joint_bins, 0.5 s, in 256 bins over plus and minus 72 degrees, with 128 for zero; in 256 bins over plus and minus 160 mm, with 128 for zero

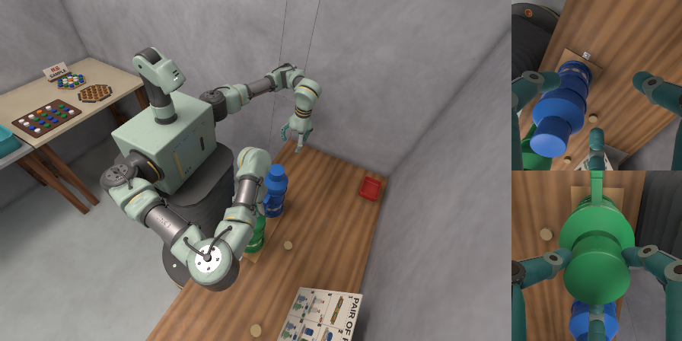R joints 96 16 -82 122 -119 116 98, 349 -12 305, 0 0 -100, -87 49 0, 55, tips 0 -36 146, 32 18 146, -30 17 145. L joints 94 67 -71 125 -128 137 68, 369 331 341, 0 0 -100, 51 86 0, 81, tips 0 49 146, 42 -25 146, -42 -24 146. Torso joints 426. Base. Camera 533 -390 1025, -27 57 -78, 88 48 4

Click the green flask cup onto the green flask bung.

127 128 127 128 127 127 128 72 128 128 128 128 128 128 128 128 128 128 128 128 128 128 128 128 146 128 128 128 128 128 128 128 128 128 128 128 128 128
